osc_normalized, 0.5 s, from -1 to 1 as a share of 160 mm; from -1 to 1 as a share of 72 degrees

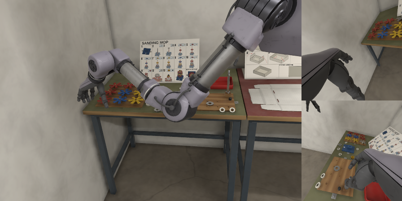R 370 -296 997, -21 33 -92, 93 36 -8, 17, tips 15 24 125, 22 68 125, 5 44 74, -11 40 66, -27 37 60. L 594 426 1027, 0 0 -100, -100 0 0, 96, tips 15 12 123, 26 -105 124, 5 -106 125, -16 -106 122, -40 -102 103. Base. Camera -221 890 1494, 64 -61 -47, -72 -69 -10

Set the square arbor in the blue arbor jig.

[0.000, 0.000, 0.000, 0.000, 0.000, 0.000, 0.63, 0.000, 0.000, 0.000, 0.000, 0.000, 0.000, 0.000, 0.000, 0.000, 0.000, 0.000, 0.000, 0.000, 0.000, 0.000, 0.000, 0.000, 0.000, 0.000, 0.000, 0.000, -1.00, 0.000, 0.000, 0.000, 0.000, 0.000, 0.000, 0.000, 0.000, 0.000, 0.000, 0.000, 0.000, 0.000, 0.000, 0.000, 0.306, 0.248, -0.080]
